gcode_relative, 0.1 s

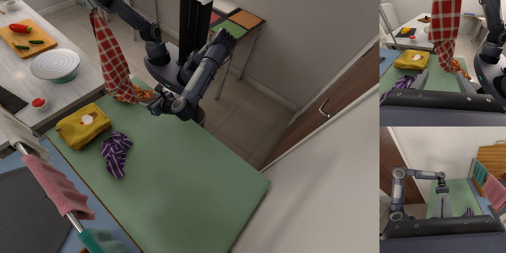R 482 34 1415, 0 88 -47, 100 0 0, 2. L 472 240 1105, 2 -88 -47, -100 -3 1, 69. Base. Camera 774 685 1747, -43 -29 -86, -65 75 7

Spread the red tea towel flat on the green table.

T1 G91 G1 X-0.2 Y-1.0 Z-0.2 A0.0 B0.0 C0.0 S2.3
T2 G91 G1 X0.1 Y-0.6 Z0.1
M100 (base) 0.0 1.3 0.0
